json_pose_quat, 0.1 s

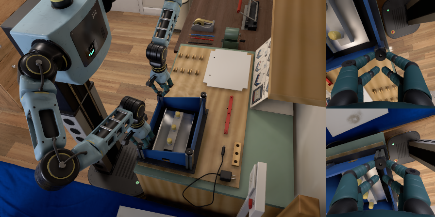R 297 -169 920, 0 0 -100, -97 26 0, 20, tips 18 -18 131, 19 18 131, -19 11 129, -19 -12 129. L 300 110 920, 0 0 -100, -95 32 0, 19, tips 18 18 131, 19 -18 131, -19 -9 129, -19 10 129. Base. Camera 588 -615 1793, -23 56 -79, 96 27 -9
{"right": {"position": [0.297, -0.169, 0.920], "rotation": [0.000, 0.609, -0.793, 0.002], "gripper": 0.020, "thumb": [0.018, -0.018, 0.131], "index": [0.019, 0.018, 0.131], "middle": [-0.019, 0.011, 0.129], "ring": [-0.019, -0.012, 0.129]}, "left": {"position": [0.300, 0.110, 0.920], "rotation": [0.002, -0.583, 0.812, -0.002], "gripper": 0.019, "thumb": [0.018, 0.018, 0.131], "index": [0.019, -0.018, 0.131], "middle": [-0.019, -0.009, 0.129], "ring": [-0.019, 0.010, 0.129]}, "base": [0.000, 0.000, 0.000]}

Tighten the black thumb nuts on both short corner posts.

{"right": {"position": [0.307, -0.175, 0.919], "rotation": [0.001, 0.351, -0.936, 0.001], "gripper": 0.005, "thumb": [0.019, -0.014, 0.130], "index": [0.019, 0.014, 0.130], "middle": [-0.019, 0.014, 0.130], "ring": [-0.019, -0.015, 0.130]}, "left": {"position": [0.310, 0.103, 0.920], "rotation": [0.005, -0.308, 0.952, 0.000], "gripper": 0.006, "thumb": [0.018, 0.016, 0.131], "index": [0.018, -0.013, 0.130], "middle": [-0.019, -0.013, 0.131], "ring": [-0.019, 0.014, 0.131]}}
